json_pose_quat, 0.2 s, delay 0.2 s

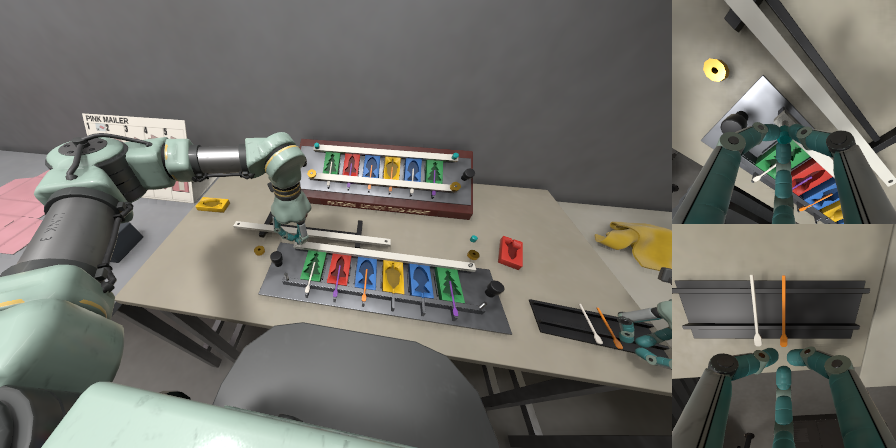R 328 -555 59, 0 0 -100, -56 -83 0, 12, tips 0 -16 145, 11 6 144, -12 7 144. L 476 181 74, 0 0 -100, 97 -22 0, 11, tips 0 15 146, 12 -7 146, -11 -7 146. Base. Camera 104 11 542, 68 11 -73, 16 -99 0
{"right": {"position": [0.328, -0.555, 0.059], "rotation": [0.001, -0.956, 0.295, 0.000], "gripper": 0.012, "thumb": [0.000, -0.016, 0.145], "index": [0.011, 0.006, 0.144], "middle": [-0.012, 0.007, 0.144]}, "left": {"position": [0.476, 0.181, 0.074], "rotation": [0.000, 0.782, 0.623, -0.001], "gripper": 0.011, "thumb": [0.000, 0.015, 0.146], "index": [0.012, -0.007, 0.146], "middle": [-0.011, -0.007, 0.146]}, "base": [0.000, 0.000, 0.000]}

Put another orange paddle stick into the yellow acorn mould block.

{"right": {"position": [0.328, -0.554, 0.046], "gripper": 0.021, "thumb": [0.000, -0.019, 0.147], "index": [0.016, 0.009, 0.147], "middle": [-0.016, 0.010, 0.147]}, "left": {"position": [0.476, 0.181, 0.058], "rotation": [0.001, 0.866, 0.500, 0.003], "gripper": 0.000, "thumb": [0.000, -0.005, 0.135], "index": [-0.012, 0.008, 0.129], "middle": [0.013, 0.007, 0.129]}, "base": [0.000, 0.000, -0.001]}
